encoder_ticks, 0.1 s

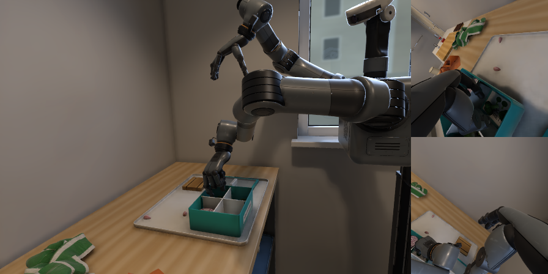R joints 115 42 -58 79 -99 102 -120, 504 51 477, 0 0 -100, 100 0 0, 96, tips 17 -13 122, 29 106 123, 6 107 125, -18 107 121. L joints 91 50 -100 109 80 -95 142, 538 148 77, -18 -2 -98, -37 -93 8, 20, tips 16 -21 124, 26 -71 125, 6 -45 64, -14 -42 57. Torso joints 671. Base. Camera 271 928 427, 35 -92 -19, -94 -35 -6
3355,2530,1385,2947,926,3210,685,96,17,-13,122,29,106,123,6,107,125,-18,107,121,3086,2613,914,3286,2956,962,3668,20,16,-21,124,26,-71,125,6,-45,64,-14,-42,57,671,0,0,2048

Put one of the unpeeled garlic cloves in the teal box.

3355,2528,1385,2946,926,3210,685,96,17,-13,122,29,106,124,6,107,125,-18,107,121,3113,2662,920,3343,2914,965,3646,21,16,-20,124,25,-72,125,6,-43,71,-14,-41,62,671,0,0,2048
